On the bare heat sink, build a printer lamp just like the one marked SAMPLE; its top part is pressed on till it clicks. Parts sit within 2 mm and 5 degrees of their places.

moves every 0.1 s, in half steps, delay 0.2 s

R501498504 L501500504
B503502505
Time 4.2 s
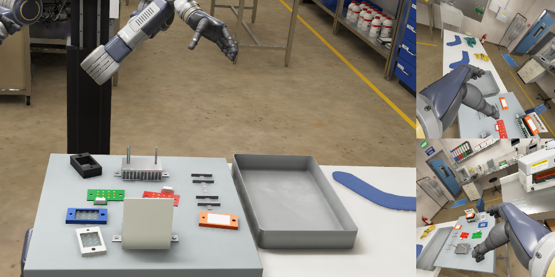C525 R383613626586550491492495400096t515488623i521606624m504606625r487607622l472604602e321662677 L516618650502550414400495494096t515512623i521394624m504394625r487393622l472396602e436646675

B511507519
B522515535
B531521550
R516502492 B536526559
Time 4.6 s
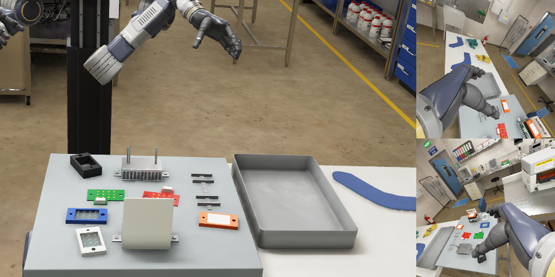C525 R392612622587550495498495400096t515488623i521606624m504606625r487607622l472604602e329662667 L524617653508550414401495488096t515512623i521394624m504394625r487393622l472396602e444646672

B538527563
B537526560
B531522552
B523516539
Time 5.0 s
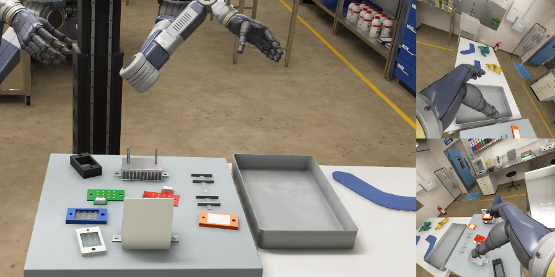C525 R429613606586551510514496401096t515488623i521606624m504606625r487607622l472604602e352662646 L553619658521551417404494472096t515512623i521394624m504394625r487393622l472396602e465646666

B513509522
hold
hold
hold
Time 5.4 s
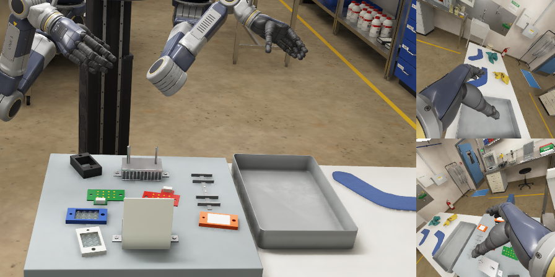C525 R451613601584551519524496403096t515488623i521606624m504606625r487607622l472604602e374662630 L569619665529551419407494463096t515512623i521394624m504394625r487393622l472396602e484645664

hold
hold
hold
hold
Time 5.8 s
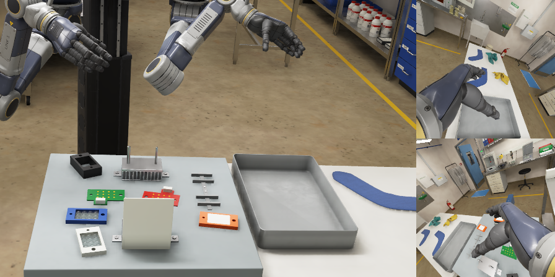C525 R448613601585550518524495403096t515488623i521606624m504606625r487607622l472604602e374662630 L567618665530550419407495463096t515512623i521394624m504394625r487393622l472396602e483646664

hold
hold
hold
hold
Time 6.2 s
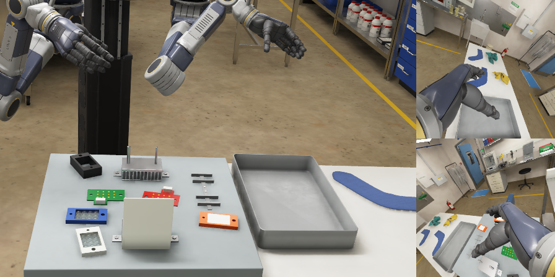C525 R449613601584550518524496403096t515488623i521606624m504606625r487607622l472604602e374662630 L567618665529550419407495463096t515512623i521394624m504394625r487393622l472396602e483646664

Ri501500500r500494501l500499500
Ri502500500m501500500r500467498l502482507
Rm502500500r502439474l505451500
Ri502500500m502500500r502447453l507438474
Rr504472453l505458452
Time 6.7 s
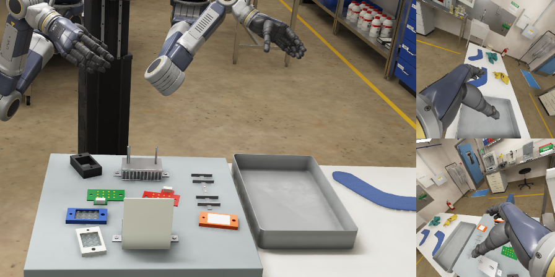C525 R449613601584550518524496403096t515488623i523605624m505606625r487582622l473592607e374662630 L567618665529550419407495463096t515512623i521394624m504394625r487393622l472396602e483646664

Rl503486463
Rr500499492l500502484
Rr500500498l500501496
R501502502t500502501i500499501m500498500r500500498l501500498
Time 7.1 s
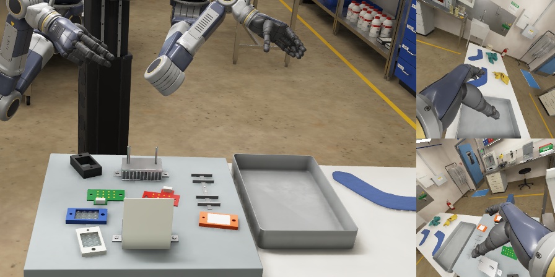C525 R449613601584550518524496403096t515488623i524605624m506606625r490540571l478538565e374662630 L567618665529550419407495463096t515512623i521394624m504394625r487393622l472396602e483646664

R503506501499500503500r500501496l501500497
R501516497498500507500i500496501m500499500
R502528493497500514500t500515503i499491502m500491500r500500497l500500498
R505540490498500518500t500505501i500498500m500495500r500500499l500500499
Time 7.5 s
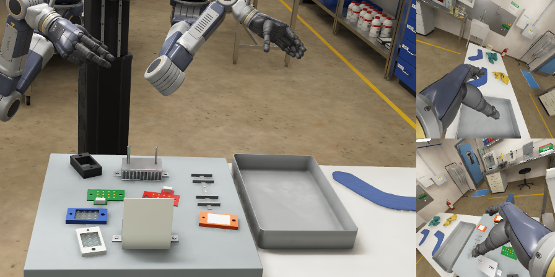C525 R449614601584552518524495403096t515490624i524603625m506605625r490540567l479539560e374662630 L567618665529550419407495463096t515512623i521394624m504394625r487393622l472396602e483646664

R506548487497500520500m500496500l500500501
R505552485495500521500t500500499i501506498m500497500r500500501l500500501
R505552485496502523500
R503552486497502522500t500503500i500497498m500495500
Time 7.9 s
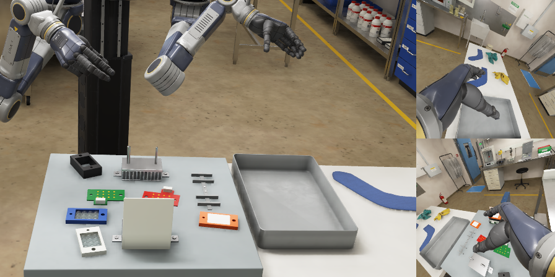C525 R450622598577561517524497403085t515496625i523594628m506599625r490540566l479539559e374663631 L567618665529550419407495463096t515512623i521394624m504394625r487393622l472396602e483646664

R505552485497500522500t500502500i500498498m500499500
R505554485496500523500t500513501i500502500m500494500r500500498l500500499e497500503
R505554485496502523500t500501500i500506499m500498500r500501500l501500500
R505552485497502522500t500502499i500493499m500495500
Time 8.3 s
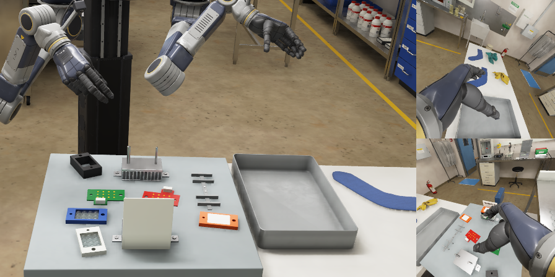C525 R450635594566574515524498403079t515499625i523592626m506594625r490540566l479539560e375665633 L567618665529550419407495463096t515512623i521394624m504394625r487393622l472396602e483646664

R506552487500502523500t500499499i500495499m500495500r500500501
R505554485498502524500t500508500i500497498
R507554485498502524500t500504500i500494499m500495500
R507554485497502522500t500504500i500491500m500495500
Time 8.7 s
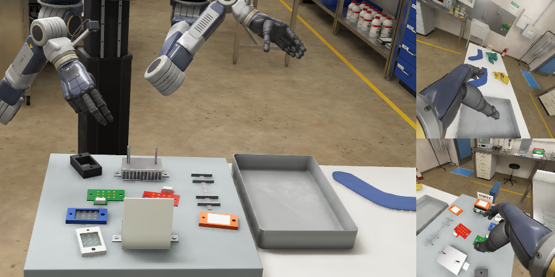C525 R451648590552585514523501403070t515504624i523590627m506589625r490540566l479539560e375666633 L567618665529550419407495463096t515512623i521394624m504394625r487393622l472396602e483646664

R505554485497502522500t500503500i500490500m500495500e503496497
R505554485500502523500t500509500i500495500m500495500e502494493
R505552485500504523500t500504500i500496500m500495500e507494491
R507554485500504523500t500509500i500495500m500495500
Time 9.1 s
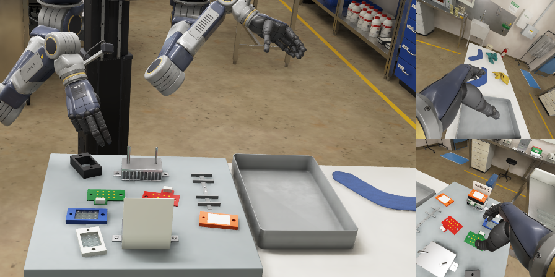C525 R451661586536592512522504403058t515510625i523582626m506583625r490540566l479539560e376666633 L567618665529550419407495463096t515512623i521394624m504394625r487393622l472396602e483646664

R507554485500504523500t500503500i500495500m500495500
R505554485500502523500t500504500i500494500m500495500
R505554485499502522500t500504500i500494500m500495500
R505552485499504522500i500494500m500495500
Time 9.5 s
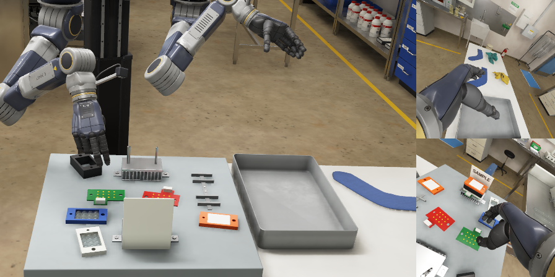C525 R452673582519597512518508402043t515518625i523576626m506576625r490540566l479539560e378665631 L567618665529550419407495463096t515512623i521394624m504394625r487393622l472396602e483646664

R504546488500504519500t500505500i500495500m500495500
R505536490501502515500t499505500i500496500m500495500e512492487
R504524494500502511500t500504499i500496499m500498499
R501512497t501514497i499492498m500494498r500500497l500500498
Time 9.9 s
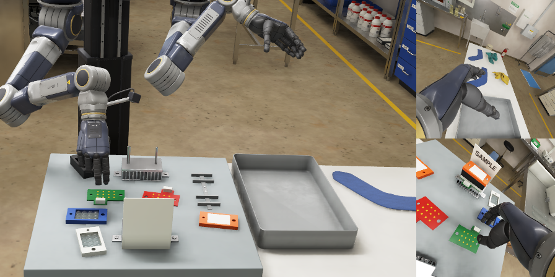C525 R452685578504599512515512402032t516522625i523569626m506570625r490540566l479539560e382665629 L567618665529550419407495463096t515512623i521394624m504394625r487393622l472396602e483646664

Rt500502500i501500500m500499500r500500499l499500500
R499498503500500500500i501503501
Rr500500501l500500501
R501498502i500501500r500500501
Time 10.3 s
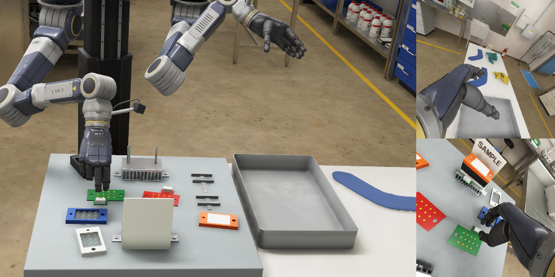C525 R453689577499599512513512402019t516531624i524564625m506565625r490540565l478539559e383664628 L567618665529550419407495463096t515512623i521394624m504394625r487393622l472396602e483646664

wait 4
R499498504
hold
R501498504
hold
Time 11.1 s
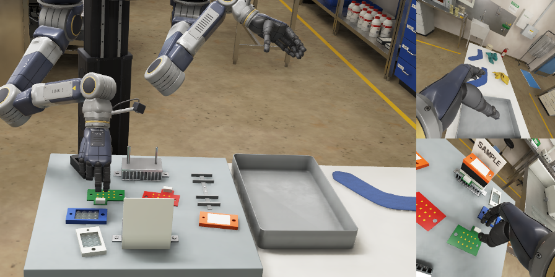C525 R453689577499599512513512402023t515528624i524566625m506566625r490540566l479539560e383664628 L567618665529550419407495463096t515512623i521394624m504394625r487393622l472396602e483646664

hold
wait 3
R499504503
R499512503
R498524501
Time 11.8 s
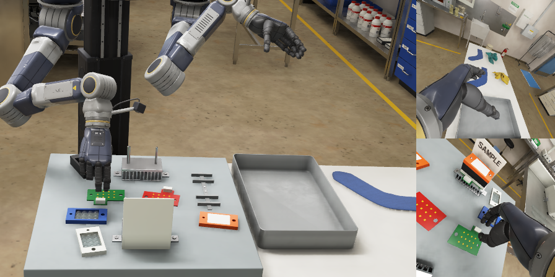C525 R453689577499599512513512402023t515528624i524566625m506566625r490540566l479539560e383664628 L567618665529550419407495463096t515512623i521394624m504394625r487393622l472396602e483646664

R496532499
R496532501
R499528503
R501522502
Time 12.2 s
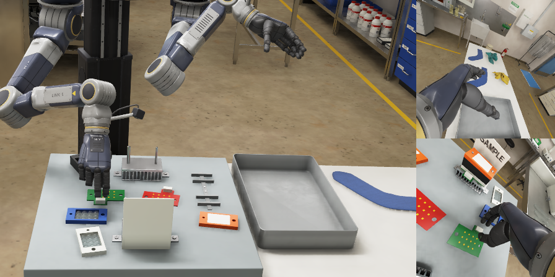C525 R452694577499599512513512402023t515528624i524566625m506566625r490540566l479539560e383666630 L568618665529550419407495463096t515512623i521394624m504394625r487393622l472396602e483646664

R501516502
R501510502
R501506502
hold
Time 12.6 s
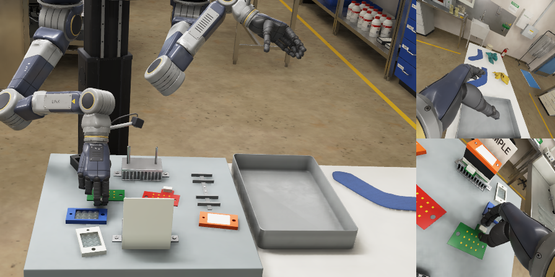C525 R452700577499599512513512402023t515528625i524566625m506566625r490540566l479539560e383669632 L567618665529550419407495463096t515512623i521394624m504394625r487393622l472396602e483646664

R499500503
Rt500505500i500496500m500496500
Rt500506500i500495500
Ri500495500m500495500
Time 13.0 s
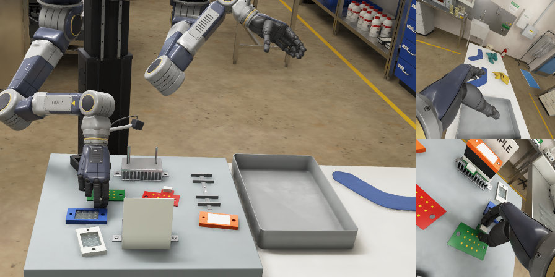C525 R452700577499599512513512402023t515528625i524566625m506566625r490540566l479539560e383669633 L567618665529550419407495463096t515512623i521394624m504394625r487393622l472396602e483646664

Rt500505500i500494500m500495500
Rt500505500i500494500m500495500
Rt500500499i500499500m500495500
Rt500505498i499498499m500499499
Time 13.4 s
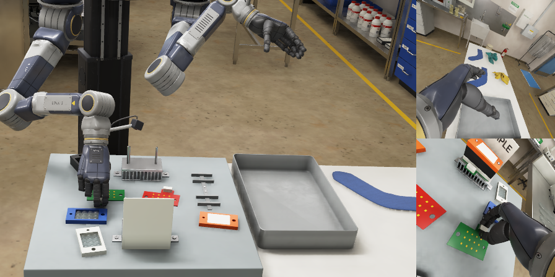C525 R452700577499599512513512402011t515534625i524559626m506560626r490540566l479539560e383669633 L567618665529550419407495463096t515512623i521394624m504394625r487393622l472396602e483646664

Rt501510497i499496498m500498498r500500498l500501498
Rt501511497r500500497l501500497
Rr500500497l501501497
Rm500496499r500500497l501501497
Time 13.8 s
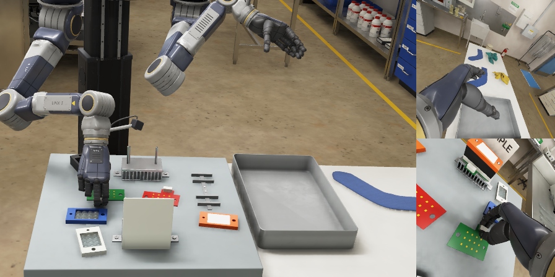C525 R452700577499599512513512402010t515535624i524559626m506559625r490540564l479539558e383669633 L567618665529550419407495463096t515512623i521394624m504394625r487393622l472396602e483646664

Rt501508498i499495499r500500497
Rm500496498r500500497l500500498
hold
R501492502r500501497l500500498e499490492
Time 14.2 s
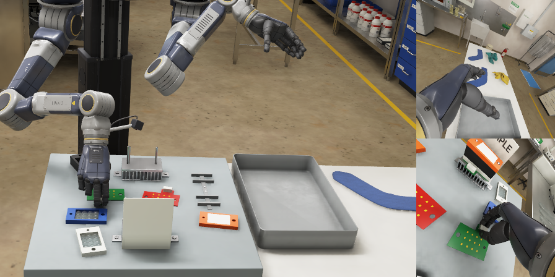C525 R452700577499599512513512402009t515535624i524559626m506559625r490540561l479540555e383669633 L567618665529550419407495463096t515512623i521394624m504394625r487393622l472396602e483646664

R501482502
R499468503498496501500t501509497m500497499r500501498l500501498
R501454502498488501500
R501452502500478500500r499501498l500501498
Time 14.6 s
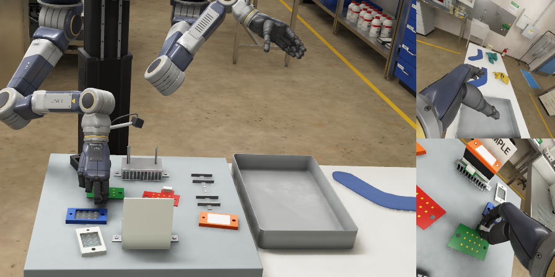C525 R452698577499599512513512402009t515534624i524559626m506559625r490541558l479540553e382668632 L567618665529550419407495463096t515512623i521394624m504394625r487393622l472396602e483646664

R501454504502468499500
R501460504500462500500
R502466506500462500500i499495498r500502499
R504470511500462500500e486480490
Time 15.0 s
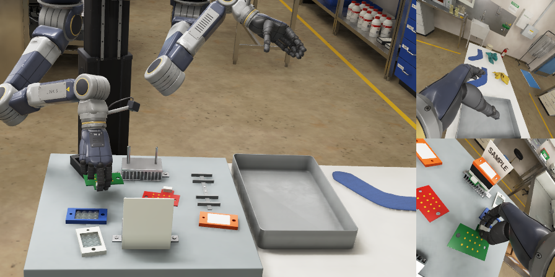C525 R452687577496599511536512407009t515535624i524559626m506559625r490542556l478542551e380663628 L567618665529550419407495463096t515512623i521394624m504394625r487393622l472396602e483646664

R507474514500462500500e486480490
R509478518500462500500
R510482522500462500500
R511484526500462500500
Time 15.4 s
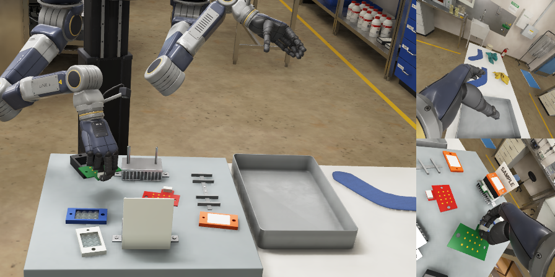C525 R453682579493599510558512420009t515535624i524559626m506559625r490543555l478542551e377660627 L567618665529550419407495463096t515512623i521394624m504394625r487393622l472396602e483646664

R512486528502464499500
R513486529502464499500
R513488531500462500500
R513490531500462500500
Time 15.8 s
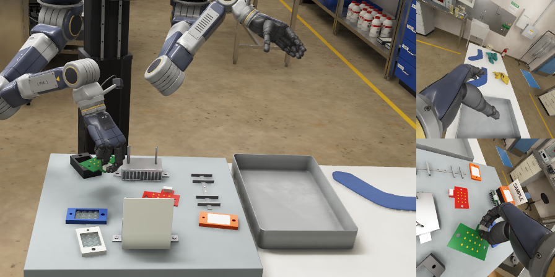C525 R456679585490599507581512443009t515535624i524559626m506559625r490543555l478542551e377658626 L567618665529550419407495463096t515512623i521394624m504394625r487393622l472396602e483646664

R514492533500462500500e502490493
R514492533500462500500
R514490533500462500500
R514490533502464499500
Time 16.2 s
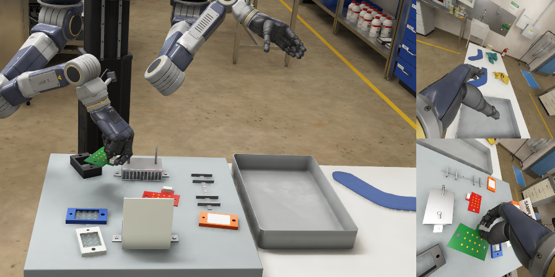C525 R458677591488599504593512465009t515535624i524559626m506559625r490543555l478542551e377657625 L567618665529550419407495463096t515512623i521394624m504394625r487393622l472396602e483646664

R514490533502464499500
R514490533500462500500
R514490533500462500500
R514490533500462500500
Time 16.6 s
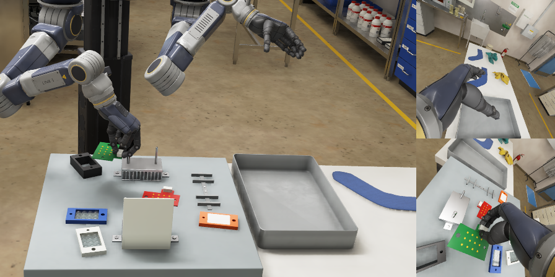C525 R461675597488599501599512493009t515535624i524559626m506559625r490543555l478542551e379656624 L567618665529550419407495463096t515512623i521394624m504394625r487393622l472396602e483646664

R514492533500462500500e514486486
R513492531500464500500
R513490531500464500500
R514490533500462500500
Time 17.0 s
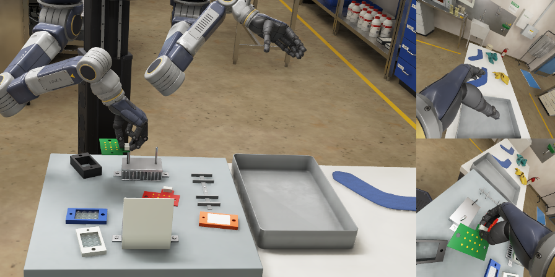C525 R465674605488599497596512526009t515535624i524559626m506559625r490543555l478542551e382653620 L567618665529550419407495463096t515512623i521394624m504394625r487393622l472396602e483646664

R514492533500462500500
R514492533500462500500
R512490534501464502500
R512490534503464501500
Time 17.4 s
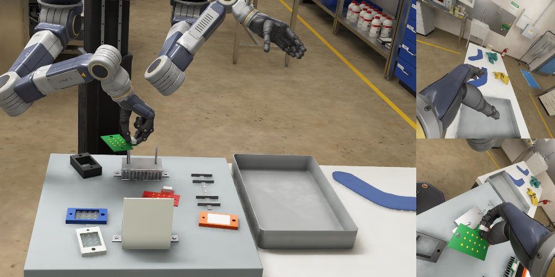C525 R468672612490599493584512553009t515535624i524559626m506559625r490543555l478542551e388651618 L568618665529550419407495463096t515512623i521394624m504394625r487393622l472396602e483646664

R514490533502462499500
R513492531500462500500e528484488
R513492531500462500500t502508498m499496498e528482488
R512492532500462500500e528478488
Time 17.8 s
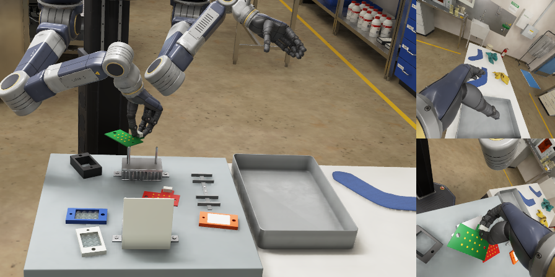C525 R471670618492599491565512575009t515535624i524559626m506559625r490543555l478542551e394649615 L568618665529550419407495463096t515512623i521394624m504394625r487393622l472396602e483646664

R512494532500464500500e522468486
R510498528500464500500e520464484
R510500526500462500500e522462486
R508502523500462500500e526472490
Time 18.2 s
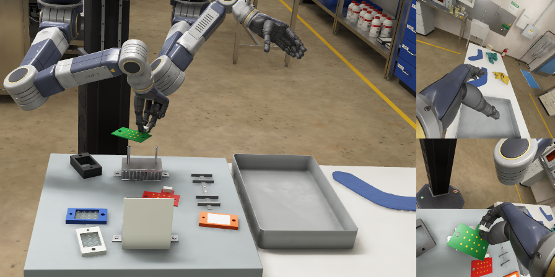C525 R474669624494599489545512589009t516534624i524559626m506559625r490543555l478542551e398644613 L568618665529550419407495463096t515512623i521394624m504394625r487393622l472396602e483646664

R507506521500462500500e523474492
R506512517500462500500e523472492
R505516513500464500500e524482496
R502518510500468500500e520486497
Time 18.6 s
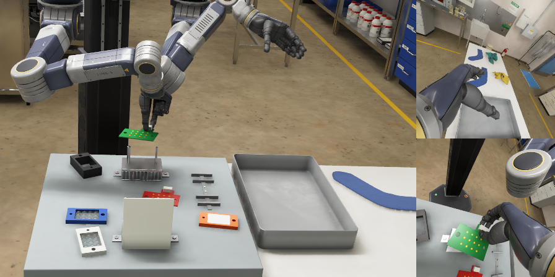C525 R476670628498599488516512598009t516534624i524559626m506559625r490543555l478542551e403637611 L568618665529550419407495463096t515512623i521394624m504394625r487393622l472396602e483646664

R500520506500474500500e516480496
R501514502500482500500e512486498
R499508503500488500500
R499504503500494500500
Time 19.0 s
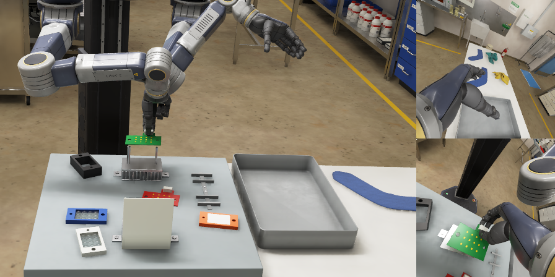C525 R476675630500599488494512599009t516534624i524559626m506559625r490543555l478542551e407633610 L568618665529550419407495463096t515512623i521394624m504394625r487393622l472396602e483646664

R499502503500498500500
Rt501509497m500498499
hold
hold
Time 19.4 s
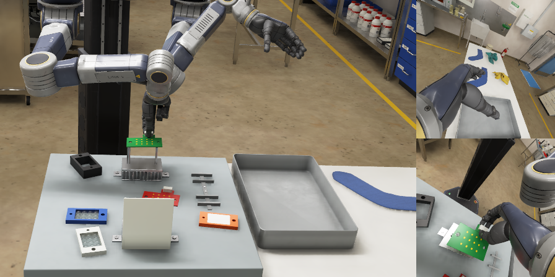C525 R476676630501599488490512599009t516534624i524559626m506559625r490543555l478542551e408633610 L568618665529550419407495463096t515512623i521394624m504394625r487393622l472396602e483646664

hold
hold
R498500501499498503500
R497502499499498504500
R497504497501498504500e504492499
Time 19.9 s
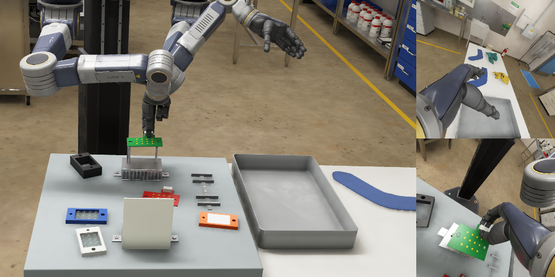C525 R476676630501599488490512599009t515535624i524559626m506560625r490543555l478542551e408633610 L568618665529550419407495463096t515512623i521394624m504394625r487393622l472396602e483646664

R496504499501498504500e501486497
R498504501e501484497
R498506501e499488498
R499506503e502496499
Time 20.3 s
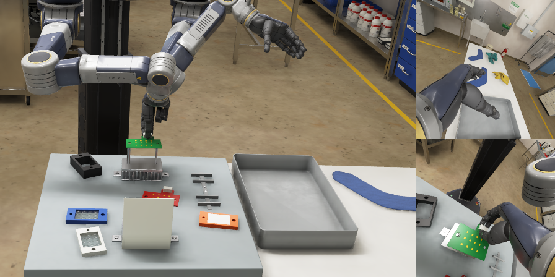C525 R475677629498599489488511599009t515535624i524559626m506560625r490543555l478542551e409630609 L568618665529550419407495463096t515512623i521394624m504394625r487393622l472396602e483646664

R499506503e500500500
R501508502t500508498m500497499
R501508502
hold
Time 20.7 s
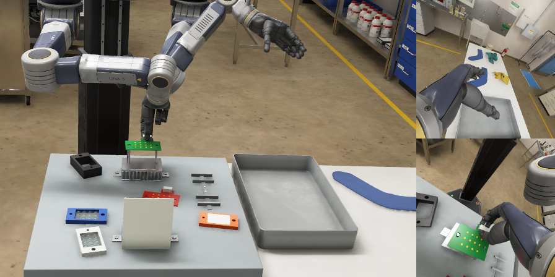C525 R475678629498599489488511599009t515535624i524559626m506560625r490543555l478542551e409630609 L568618665529550419407495463096t515512623i521394624m504394625r487393622l472396602e483646664

hold
hold
R498506501
R498512501
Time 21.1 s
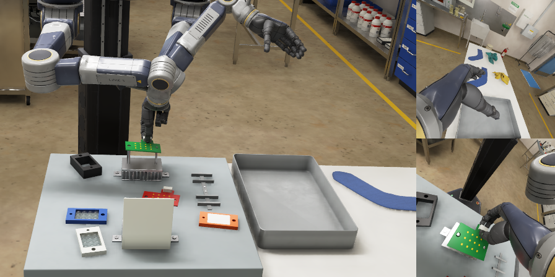C525 R476679629498599489488511599009t515535624i524559626m506560625r490543555l478542551e409630609 L568618665529550419407495463096t515512623i521394624m504394625r487393622l472396602e483646664

R499522503
R499530503
R498536501
R498540501
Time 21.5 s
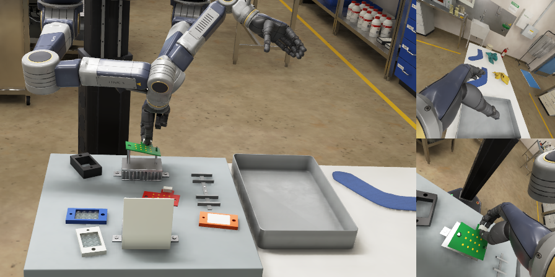C525 R476682629498599489488511599009t514535624i524559626m506560625r490543555l478542551e409632610 L568618665529550419407495463096t515512623i521394624m504394625r487393622l472396602e483646664

R497550499
R499558498
R499560498t502506499i499496498r500500501l500500501e504524505
R501502496502500499500
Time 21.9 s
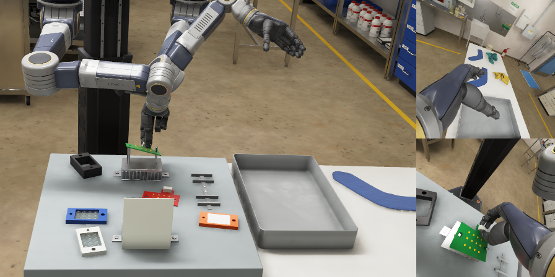C525 R476684629499599487488513598008t513536623i524559626m506559625r490543555l478542551e409633610 L567618666529550419407495463096t515512623i521394624m504394625r487393622l472396602e483646664

Ri499496499r500499502l501499502
hold
Ri498492498m500494498l501500500
hold
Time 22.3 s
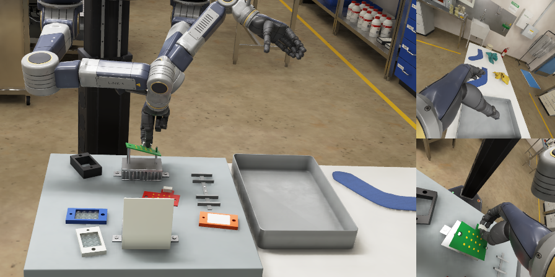C525 R476684629499599486488513598009t514537623i524561626m506561625r490543557l478541552e408633610 L568619665529551419407495463096t515512623i521394624m504394625r487393622l472396602e483646664

R500504500r500501498l500501499
R500502500
R500500500
Rt501505499i499495499m500496499
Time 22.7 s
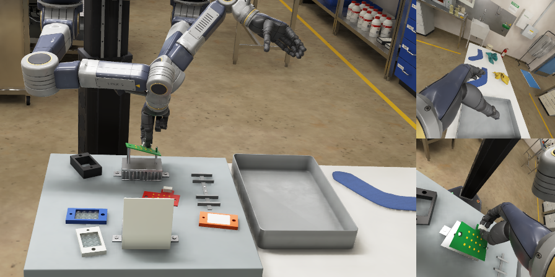C525 R476684629499599487488513598009t514536623i524560626m506560625r490543557l479541552e408633610 L568618666529550419407495463096t515512623i521394624m504394625r487393622l472396602e483646664

R500500500t500502500i500498500m500499500
R500498500t500499500i500501500m500501500r500500501
Rt500498500i500502500m500502500
R500498500t500497499i500503499m500503499
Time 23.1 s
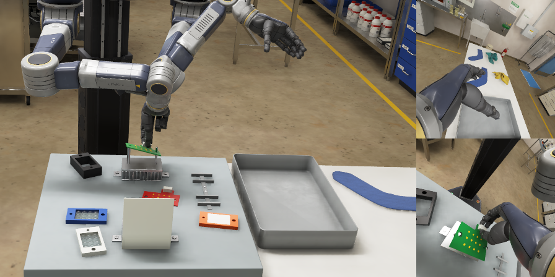C525 R476683629499599487488512598010t514536624i524561626m506561626r490543556l478542551e408633610 L568618665529550419407495463096t515512623i521394624m504394625r487393622l472396602e483646664

Rt500496500i500504500m500504500
R499498503t500494501i500506500m500505500r500498503l500500502
Rt501495501i500504500m500503500r500499503l500498505
Rt501495501m500501500r500497504l500499503
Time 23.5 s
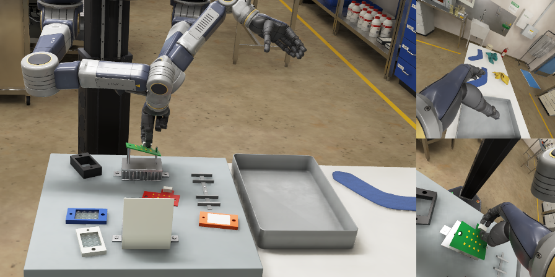C525 R476683629499599487488512598019t514532623i524566626m506566625r490542558l478542552e408633610 L568618665529550419407495463096t515512623i521394624m504394625r487393622l472396602e483645664

Rt501495501r500497504l501497504
Rt501496501i500499500l501498503
R499500503498500501500t501496501r500500502
R499502503495500504500r500500502l500500502 L499500503
